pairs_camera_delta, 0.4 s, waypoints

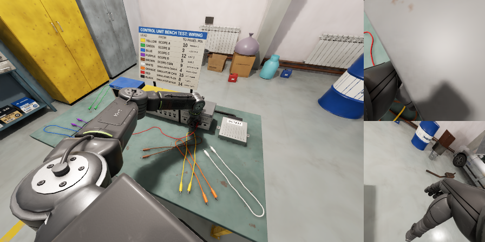R 587 355 239, -2 66 75, 90 -31 30, 81, tips 13 -10 103, 18 89 104, 3 90 105, -11 90 102, -24 88 86. L 97 29 771, 57 64 52, 77 -20 -61, 0, tips 12 -30 89, 15 -47 92, 5 -38 53, -9 -36 47, -18 -35 43. Base. Head 35 46. Camera 606, 0 -70 -72

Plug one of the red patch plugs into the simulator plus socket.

R: position x=+1 y=-1 z=+1 rotation rx=-0.1 ry=+0.0 rz=+0.0 thumb thumb_x=+0 thumb_y=+0 thumb_z=+0 index index_x=+0 index_y=+0 index_z=+0 ring ring_x=+0 ring_y=+0 ring_z=+0 | L: position x=+0 y=+0 z=-1 rotation rx=+0.1 ry=+0.3 rz=+0.1 grip=+1 thumb thumb_x=+0 thumb_y=+1 thumb_z=+0 index index_x=+0 index_y=+1 index_z=+0 middle middle_x=+0 middle_y=+0 middle_z=+1 ring ring_x=+0 ring_y=+0 ring_z=+0 little little_x=+1 little_y=+1 little_z=+1 | base forward=+0 left=+0 turn_left=+0.0 | head pan=-0.2 tilt=+0.0
